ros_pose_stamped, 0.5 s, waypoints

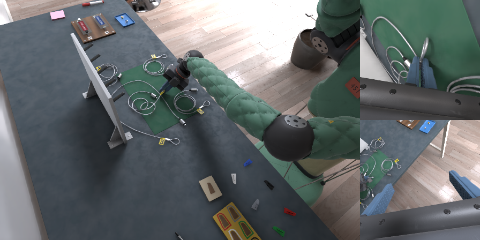R 228 -758 374, 56 -38 -73, -59 -81 -3, 110. L 663 -523 20, 59 -20 -78, -54 62 -57, 6. Camera 946 86 803, -29 -46 -84, -87 48 4
right_pose: {position: {x: 0.2284, y: -0.7581, z: 0.3739}, orientation: {x: 0.884, y: -0.293, z: 0.352, w: 0.100}}
right_gripper: {position: 0.1100}
left_pose: {position: {x: 0.6630, y: -0.5232, z: 0.0201}, orientation: {x: -0.375, y: 0.866, z: -0.224, w: 0.245}}
left_gripper: {position: 0.0055}

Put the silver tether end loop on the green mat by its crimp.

right_pose: {position: {x: 0.2284, y: -0.7583, z: 0.3740}, orientation: {x: 0.884, y: -0.292, z: 0.351, w: 0.100}}
left_pose: {position: {x: 0.6634, y: -0.5237, z: 0.0214}, orientation: {x: -0.376, y: 0.866, z: -0.223, w: 0.242}}
left_gripper: {position: 0.0215}
